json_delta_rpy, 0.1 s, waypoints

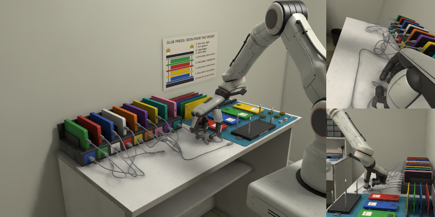R 592 -31 12, -21 13 -97, 33 94 5, 6, tips 24 46 154, 25 86 157, 9 62 106, -14 57 94, -30 56 85. Base. Camera -288 748 572, 79 -51 -34, -55 -84 -2

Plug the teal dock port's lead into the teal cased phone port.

{"arm": {"position": {"x": 1.3, "y": 1.4, "z": -9.3}, "rotation": {"roll": -0.3, "pitch": -0.8, "yaw": 0.8}, "grip": 0.04, "thumb": {"thumb_x": 1.0, "thumb_y": 1.0, "thumb_z": 0.0}, "index": {"index_x": 0.0, "index_y": -1.0, "index_z": 0.0}, "middle": {"middle_x": -0.1, "middle_y": 0.0, "middle_z": 0.1}, "ring": {"ring_x": -0.1, "ring_y": 0.5, "ring_z": -0.5}, "little": {"little_x": 0.2, "little_y": -0.6, "little_z": -0.8}}, "base": {"forward": 0.0, "left": 0.1, "turn_left": 0.0}}
